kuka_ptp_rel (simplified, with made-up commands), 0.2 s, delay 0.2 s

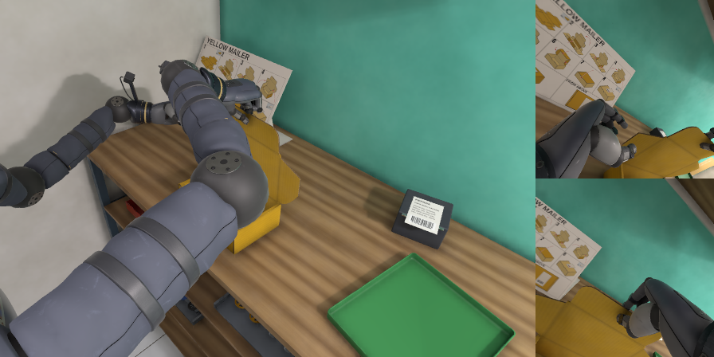R joints 98 -9 -91 64 39 -74 80, 673 157 1092, 40 1 -92, 92 2 40, 0, tips 15 39 123, 17 50 125, 7 45 63, -10 42 56, -22 42 51. L joints 28 34 8 72 96 -57 20, 661 349 1000, 28 -95 -15, -96 -29 1, 18, tips 15 -24 124, 15 -70 126, 6 -43 74, -10 -40 66, -22 -39 60. Torso joints 676. Base. Camera 189 -424 1501, 55 57 -61, 75 -66 6

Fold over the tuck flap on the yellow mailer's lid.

R: PTP_REL {A1 -5.53, A2 0.84, A3 0.02, A4 5.50, A5 -14.84, A6 -4.73, A7 3.87}
R: GRIP(0.1)
L: PTP_REL {A1 -0.11, A2 -0.18, A3 0.13, A4 -0.30, A5 0.10, A6 -0.05, A7 -0.48}
L: GRIP(17.4)
SET_torso({t1 2.6})
